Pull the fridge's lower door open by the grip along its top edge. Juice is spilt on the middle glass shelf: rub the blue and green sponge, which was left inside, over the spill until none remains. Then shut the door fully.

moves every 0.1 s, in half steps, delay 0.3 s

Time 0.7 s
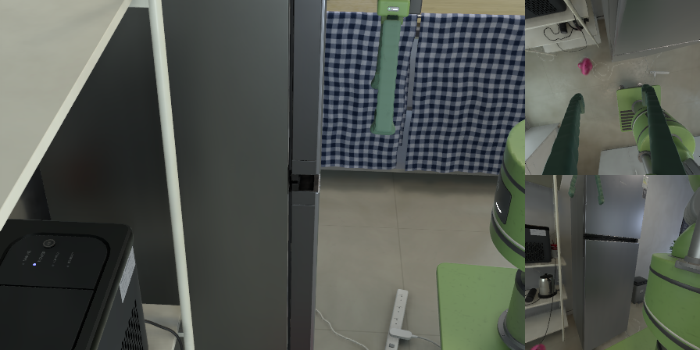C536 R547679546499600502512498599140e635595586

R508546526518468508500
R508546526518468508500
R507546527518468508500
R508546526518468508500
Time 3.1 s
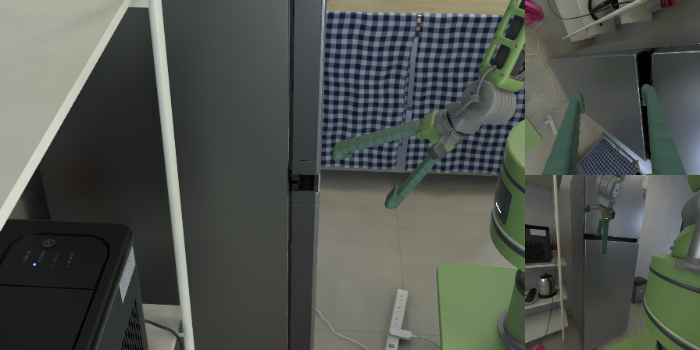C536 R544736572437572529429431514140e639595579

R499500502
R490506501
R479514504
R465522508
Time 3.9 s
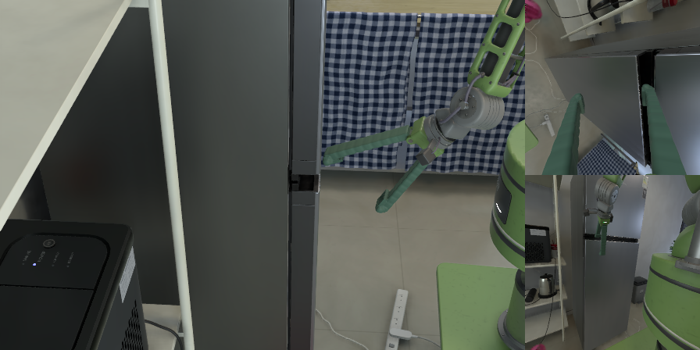C536 R538740573437572530428431514140e633598577

R482512503499500490500
R493510500499500486500
R504506498498500483500
R514504499496498486500
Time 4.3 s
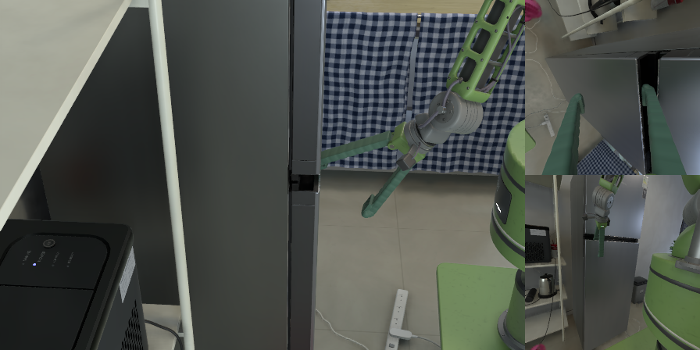C536 R531744574440574529426434514140e626601576

R521506500499496490500
R529506503501494491500
R537504503500494488500
R545502503500494484500
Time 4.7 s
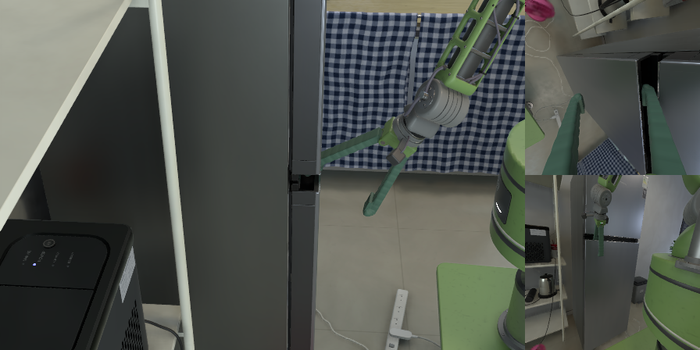C536 R532744574447581527419443514140e625600578

R551502504501494482500
R552498507500492479500
R551494508499488474500
R551488508497486468500
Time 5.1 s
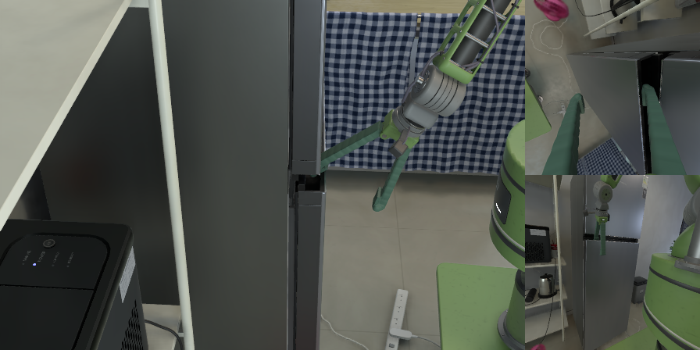C536 R537743574455586524414451511140e629598581

R555482509496486467500
R559480511497486466500
R562482513497484466500
R565482515496482467500
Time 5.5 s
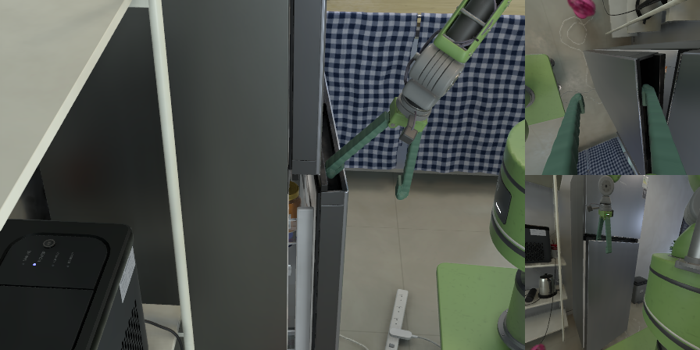C536 R548741576470593520405469504140e634596586

R571482520496480467500
R579482527496478470500
R583484532496476475500
R586486538497476477500
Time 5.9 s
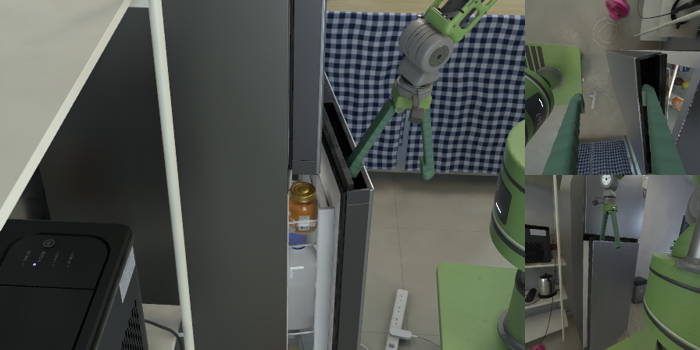C536 R562737579492599514401493492140e638594590

R586488543499476478500
R577492542499476481500
R568494542499478486500
R557494537500482488500
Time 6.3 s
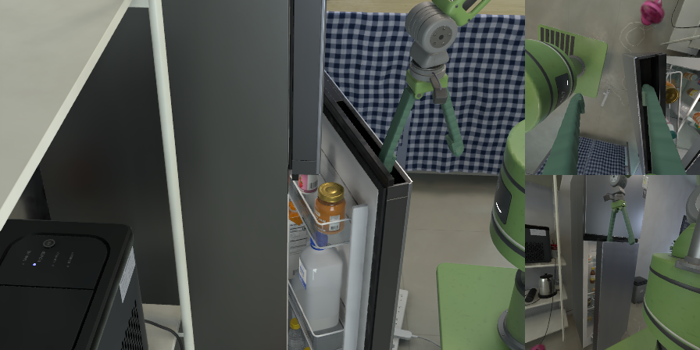C536 R580733587508599511404511474140e646592595

R546494533501486491500
R534496529501488491500
R530498524500490493500
R525500521500492496500
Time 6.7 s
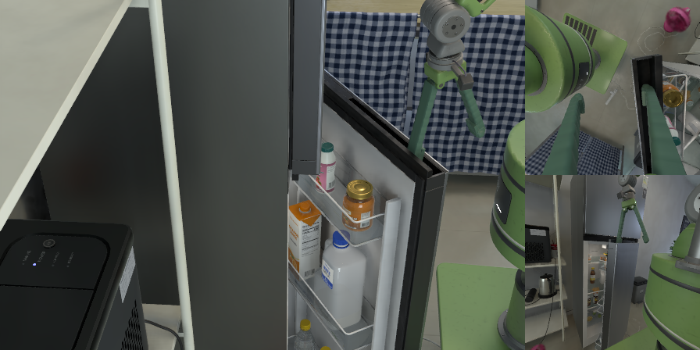C536 R594732596516598511411519460140e655590598

R521498516502494497500
R517498514502494497500
R515500513499494497500
R514500512499496497500
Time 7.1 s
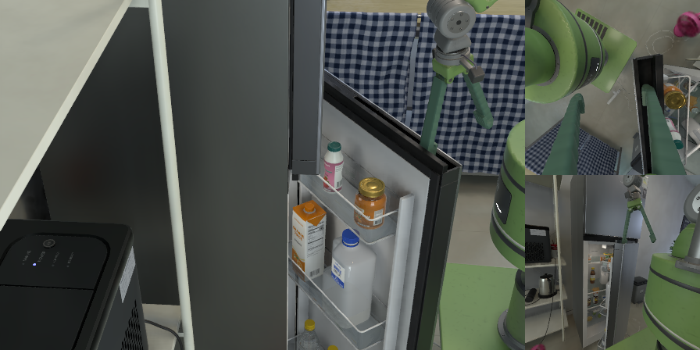C536 R601731601519597512415522453140e659590599

R510500510
R504500505501498498500
hold
hold
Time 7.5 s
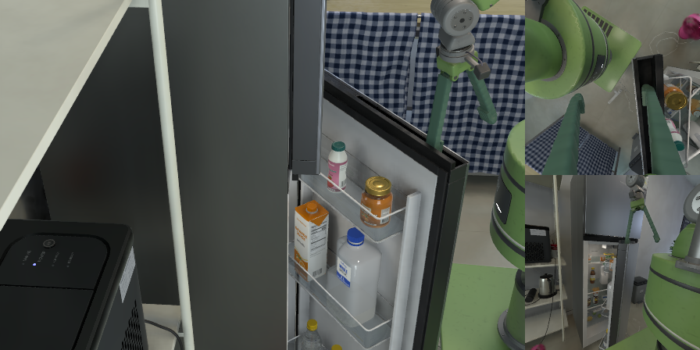C536 R604731604520597512417524450140e661590599

hold
R500486500
R500470500
R500448500
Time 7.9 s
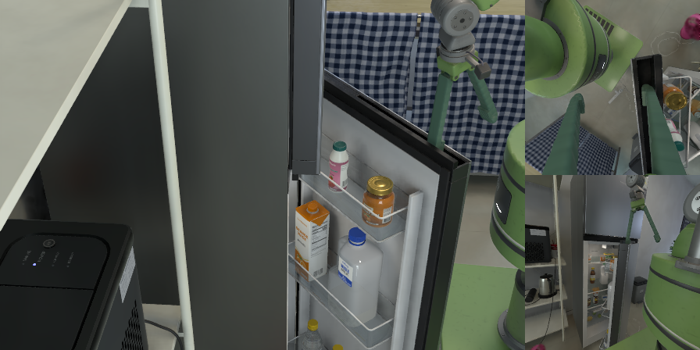C536 R604731604521597513417524449140e662590600

R496432502499504502460
R481442510498516503460
R465464517495528504460
R453486521495534504500
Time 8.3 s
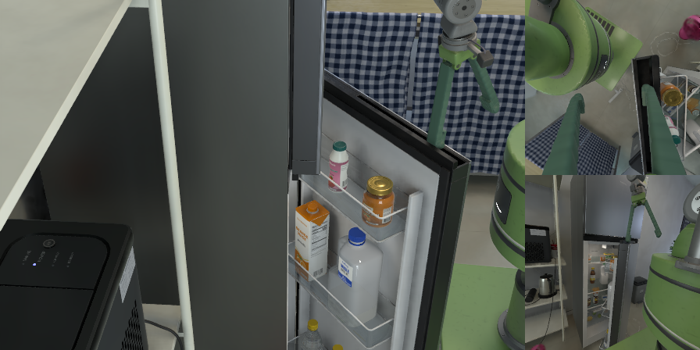C536 R604723604520597513417524450140e667590600

R453498521497536505500
R456502521498536508460
R453502521498536511460
R453502521497534510460
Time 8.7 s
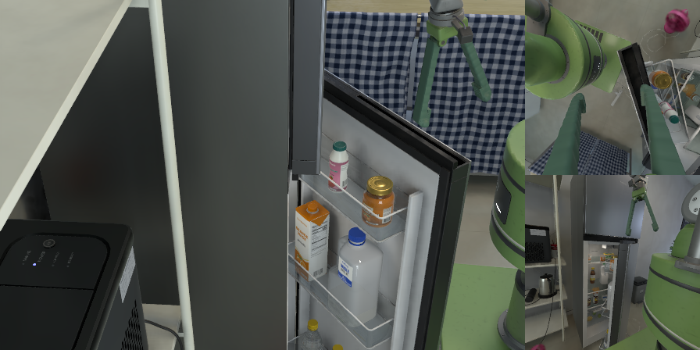C536 R597716607519598506409520465134e667590600

R453502521497534510460
R455502522498536508460
R455500522498536508460
R453502521495536509464
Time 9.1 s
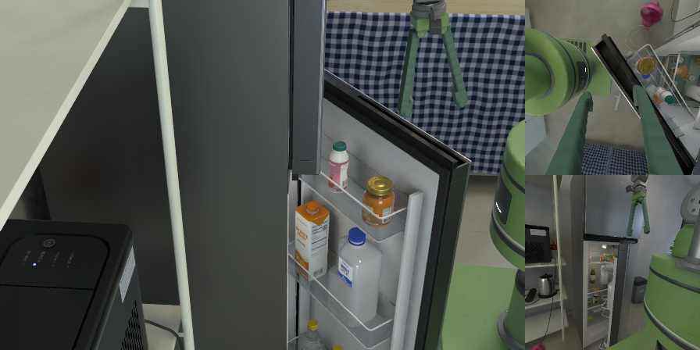C536 R586716612513599497401513494100e661590601

R452502523497536510500
R453502521498536508500
R453500521498536508500
R455500522495536509500
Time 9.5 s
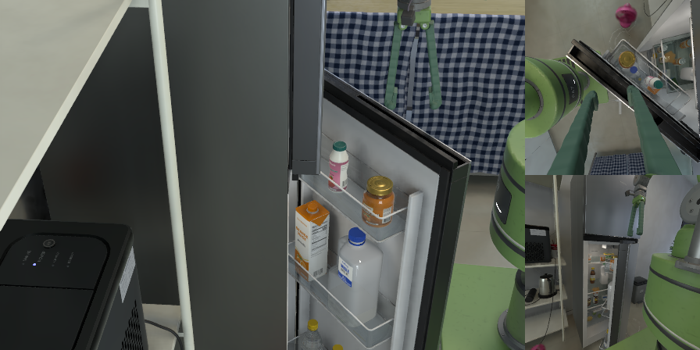C536 R576716617506599491403508521069e655590603

R454500524495534509500
R455502522497534510500
R453502521497536510500
R455500522498536508500
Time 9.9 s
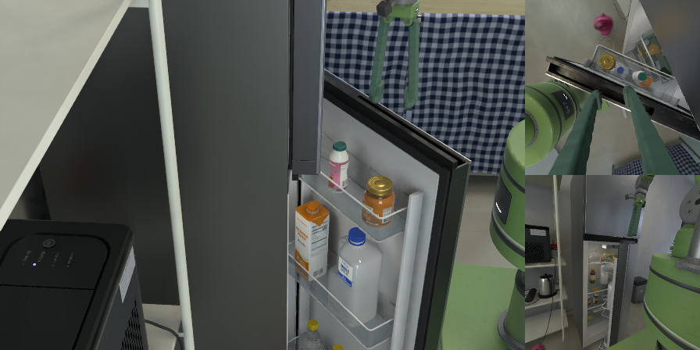C536 R566717622498599487412504547055e650591605

R452500523496536507500
R453504521495536509500
R454510520497534510500
R462526513498526508500
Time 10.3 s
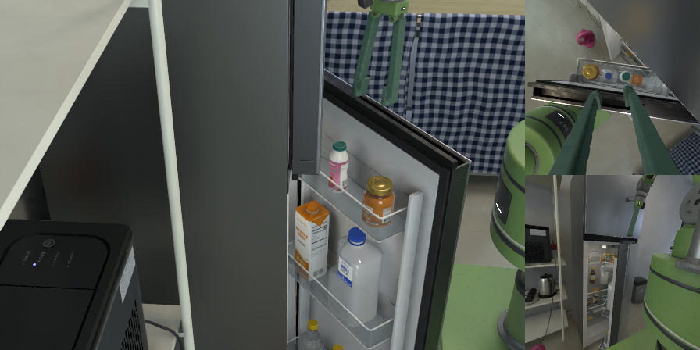C536 R555717627489598486427501568055e646592607

R470544504500516504500
R476558498501508503500
R483562493
R487564490
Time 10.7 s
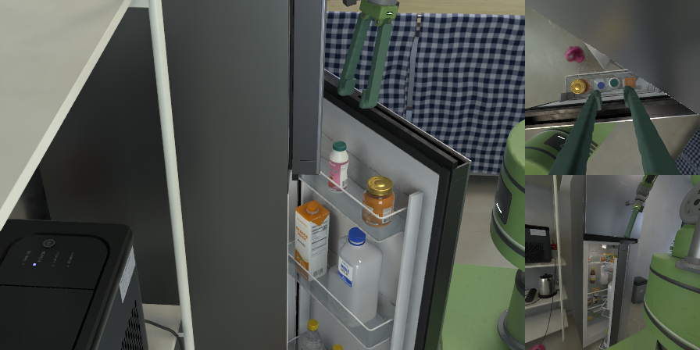C536 R546721630481597487444500583055e641593610

R487562490
R490550494
R493532496
R497516498
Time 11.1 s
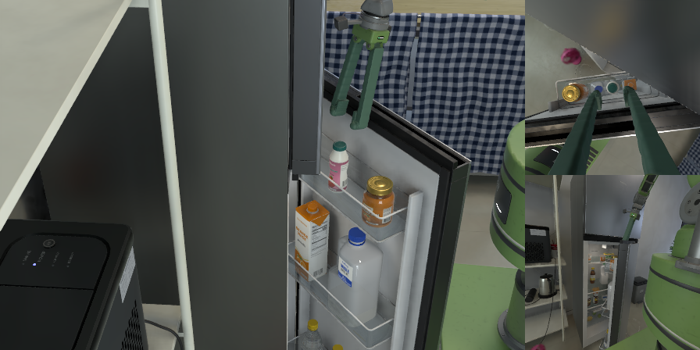C536 R543735629480597487446500584055e633596612

hold
R500500500
hold
hold
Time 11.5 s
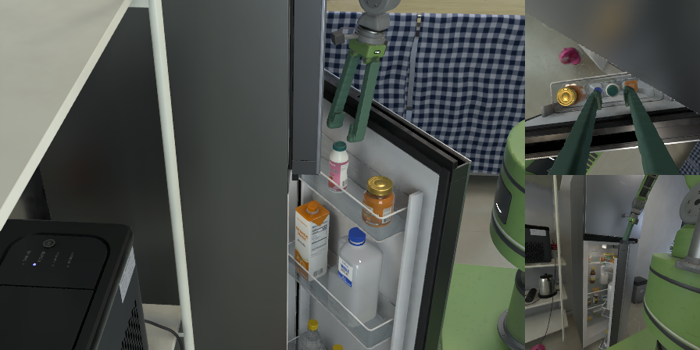C536 R541741628480597487446500584055e627598614

R498510499
R497520498
R493530496
R493534496
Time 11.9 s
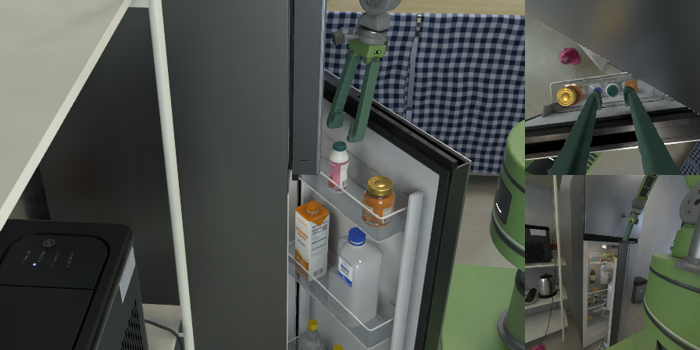C536 R541741628479597488446499584055e627598614

R493536496
R493532496
R495526497
R497518498
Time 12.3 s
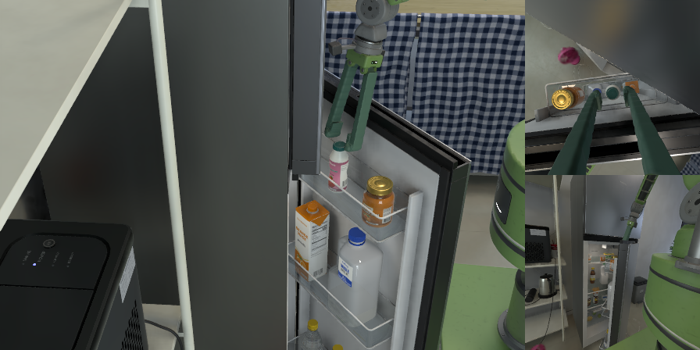C536 R540748627480597487446500584055e623600615

R499510497
hold
hold
R500498500500500500465
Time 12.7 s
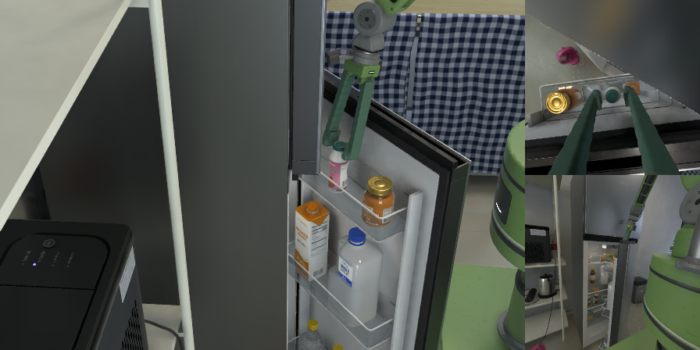C536 R539753626480597487446500584055e619602616

hold
hold
hold
hold
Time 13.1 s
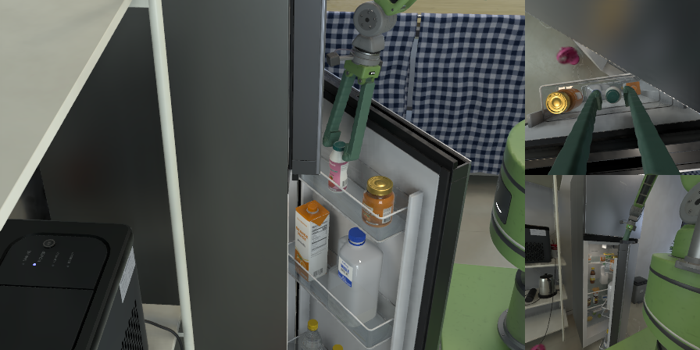C536 R539753626480597487446499584055e618603616

hold
hold
hold
hold
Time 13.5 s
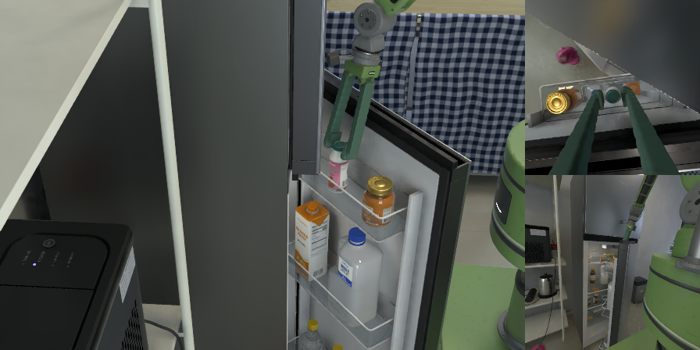C536 R539753626480597487446499584039e618602616

hold
hold
hold
hold
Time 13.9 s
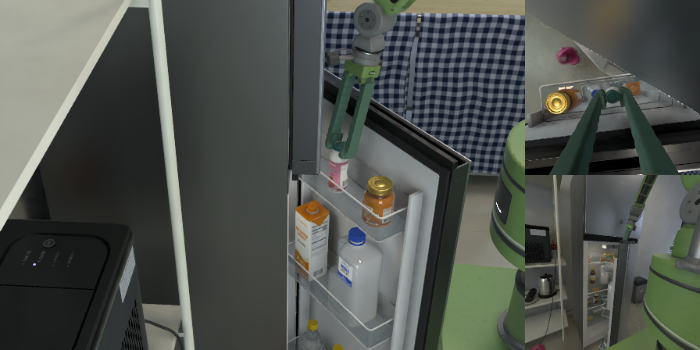C536 R539753626480597487446499584030e618602616

hold
R502490501
R505476499498500499500
R508458479498496496500
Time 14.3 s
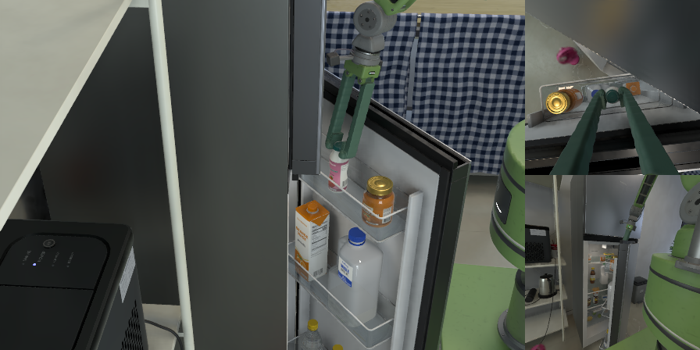C536 R539753626480597487446499584030e618602616

R505446455498494492500
R502440437497494489500
R501438427494494490500
R494448423492498493500
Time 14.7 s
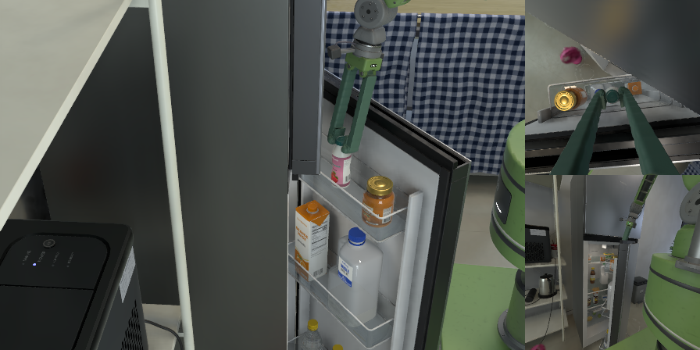C536 R540748625481597486445501583030e622601614

R486464420490502497500
R481484413489504498500
R482504407489504498500
R486532409493500496500
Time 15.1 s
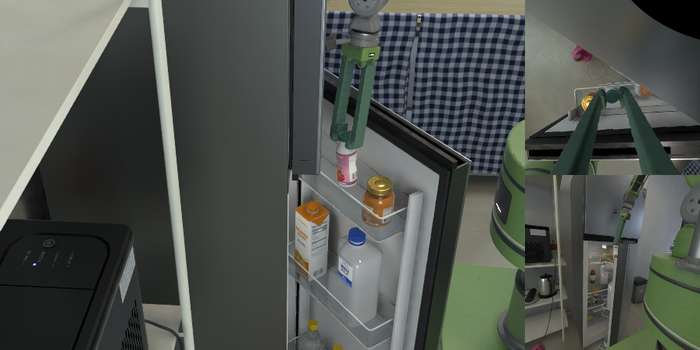C536 R539735607488598483443507582030e626598608

R491560419499494495500
R497584438505486496500
R501596459513482498500
R503602479519476499500
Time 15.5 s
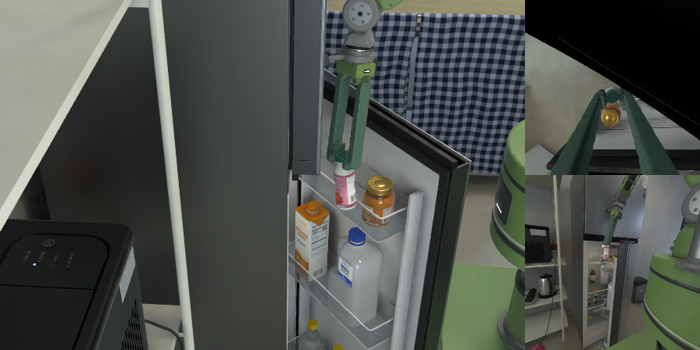C536 R536738587491597479444513582030e622599603

R502604492521472500500
R502598501521470500500
R500592507521470500500
R497586510521468500500
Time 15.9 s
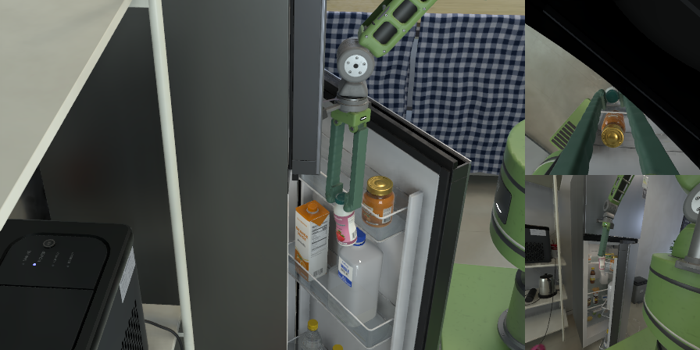C536 R536760579496599489432506573030e608607596

R494582510518468501500
R491578511518468501500
R489578515518466501500
R487578518516466500500
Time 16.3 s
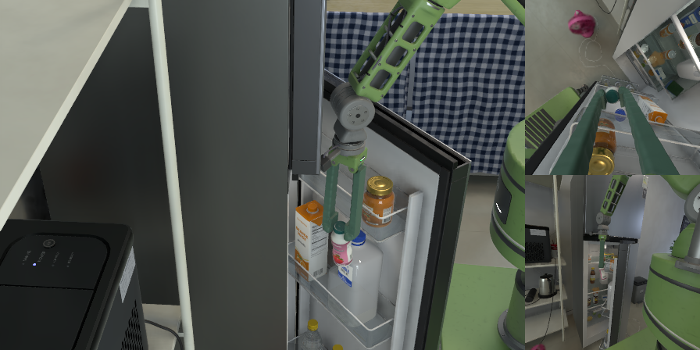C536 R536780581498600504416496555030e595618589

R483578522516468500500
R475576527518468501500
R465578533520468502500
R448576542521472503500
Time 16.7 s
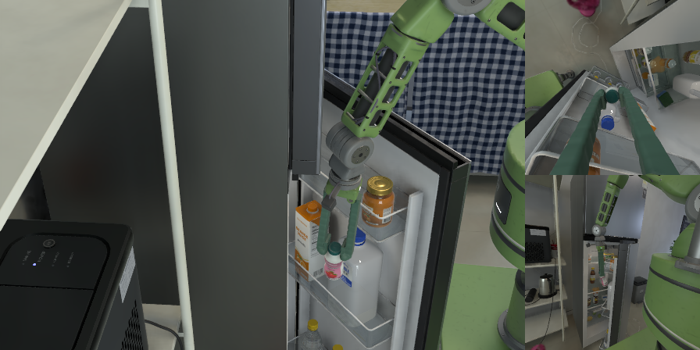C536 R533798585496599515405491531030e585630583

R437570549522478506500
R433564556520484509500
R435562562520492514500
R435556569518500517500
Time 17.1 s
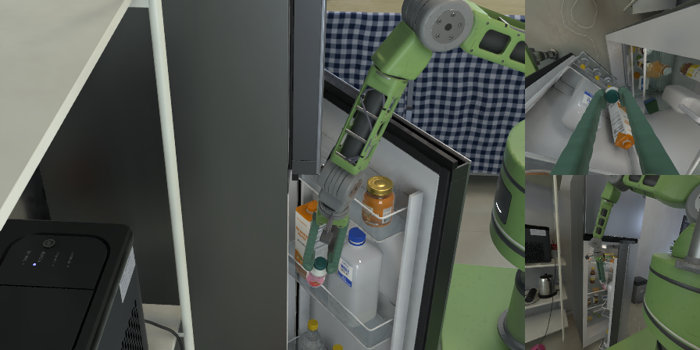C536 R524815592491596528401488508030e575647579

R435552573517506519500
R434544578515512522500
R432536581515516527500
R431524583514520529500
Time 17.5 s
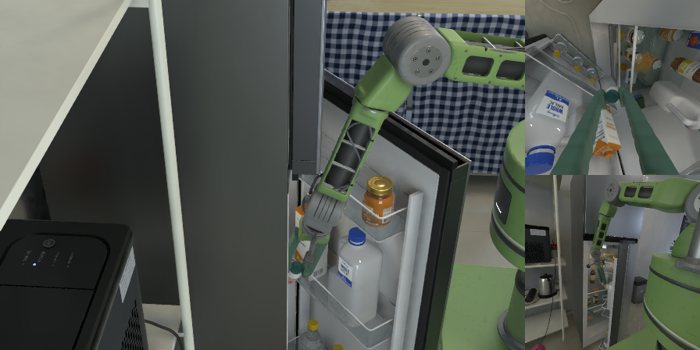C536 R510829606481590540402479502030e567665580

R433516584511522529500
R438506584509522533500
R441498582506522534500
R447490576505522531500
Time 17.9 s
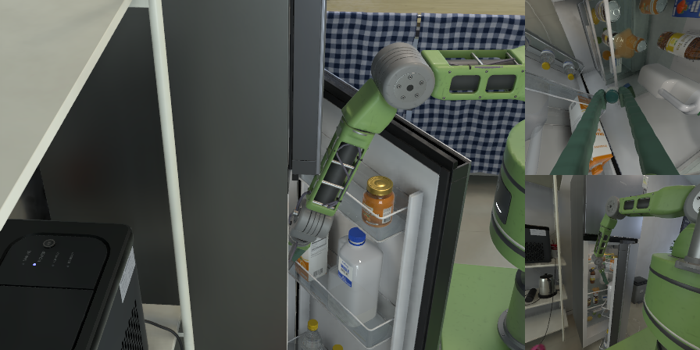C536 R496836623472581551408462511030e563682586

R455486566506520526500
R468486548504514521500
R480490530503508515500
R491494516
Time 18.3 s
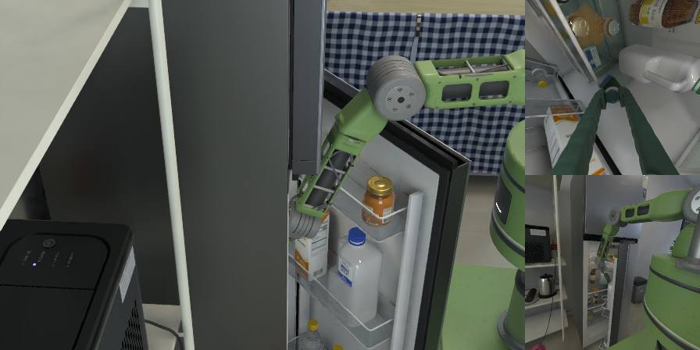C536 R484837639464572559422442523030e562693593

hold
R501498503
R502498501500502500500
hold
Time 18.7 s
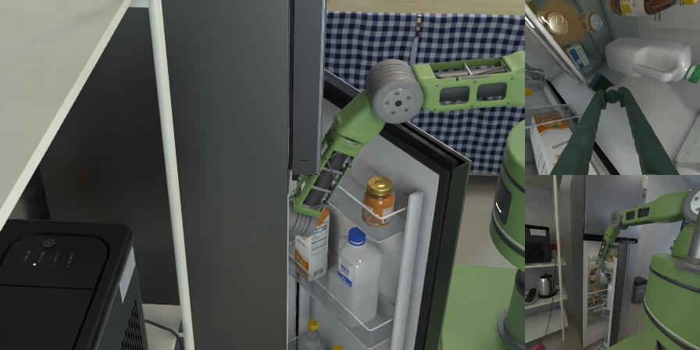C536 R480835645461568562428435526030e561696596

hold
R500508504500498500500
R502520508501496498500
R503528511499494497500
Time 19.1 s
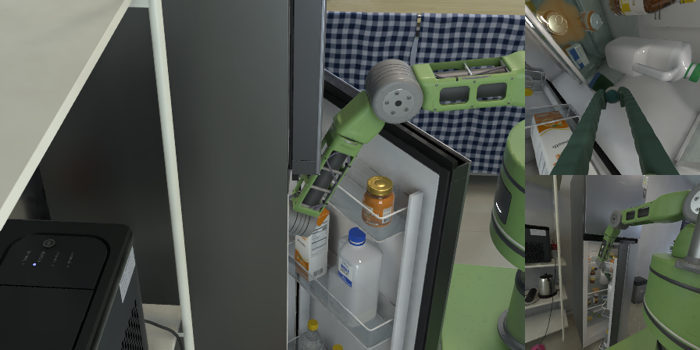C536 R480835645462568562428436527030e561696596

R503528511497494498500
R502526508497494498500
R502522504497496498500
R500514493496498500500
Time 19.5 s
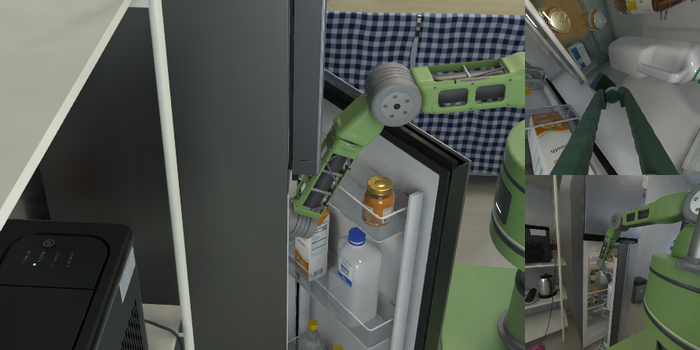C536 R480840647461569561426437525030e562699597

R500508484494498499500
R499504478494498499500
R498502476494498499500
R497500468492498498500
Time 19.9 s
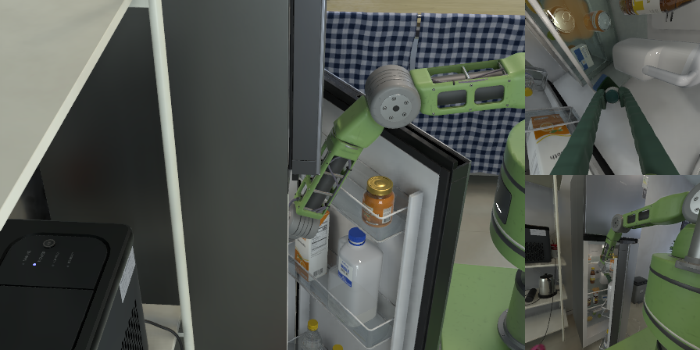C536 R481843647460570559426438524030e562701599

R495500460492498498500
R494500455492496498500
R493500452491496499500
R494498450489494498500
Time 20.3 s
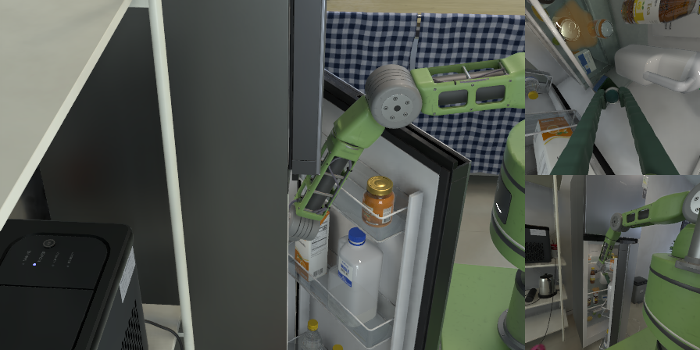C536 R480843641459572556425439525030e562700597

R494498450490494497500
R493500459492496498500
R495500472494496499500
R497502485
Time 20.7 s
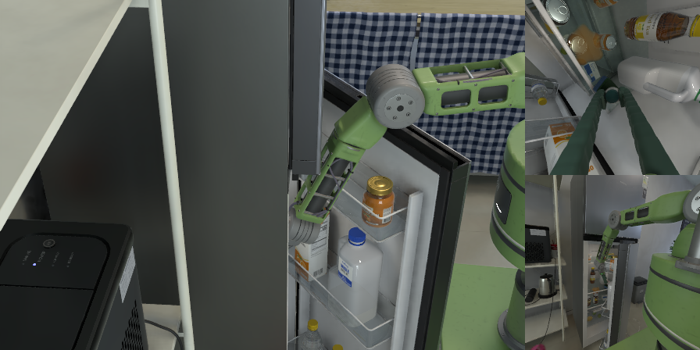C536 R479842632458574552424440525030e562698593

hold
hold
R500502500
R501502498497498498500
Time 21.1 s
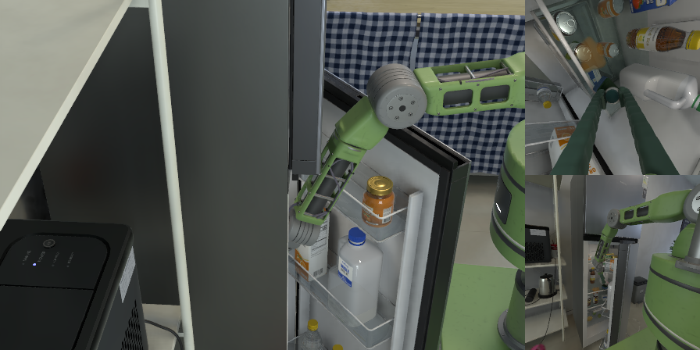C536 R478842626458576549423441525030e562696590

R503500490495494497500
R506500478493490496500
R508498463491490495500
R507496451490490494500
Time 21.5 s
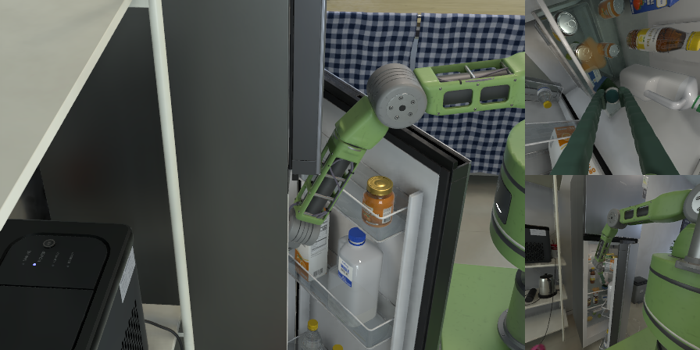C536 R478842626458577548422442524030e562696590

R507496444488488493500
R504496445487486495500
R502496444490482494500
R500498444491480495500
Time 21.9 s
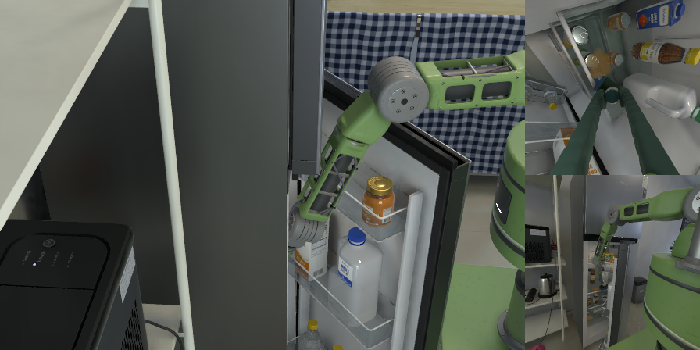C536 R479841617456580541419445521030e562691589

R498498443490480494500
R498498443490482494500
R497498445490482497500
R492500447492482498500
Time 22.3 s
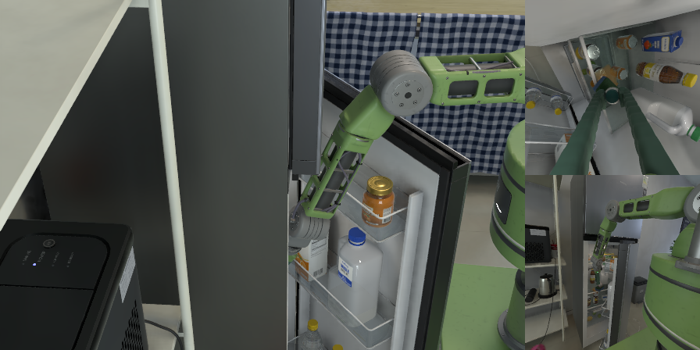C536 R480840605454584530415449513030e563686586

R479502456494478499500
R468504468500474500500
R460504493505474503500
R457506514508480507500
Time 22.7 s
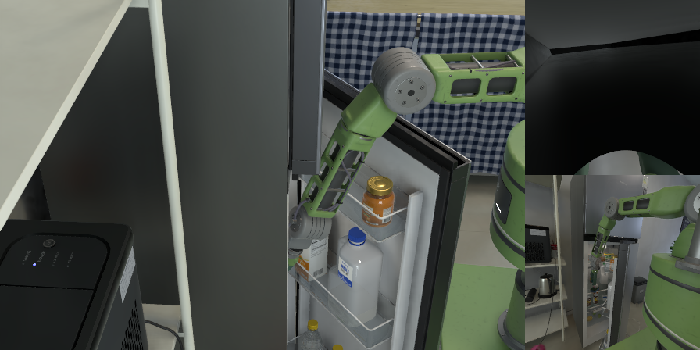C536 R479839594453586521413451505030e563684584

R468506539506494506500
R485506554504508505500
R497504561504514505500
R505504563505516503500
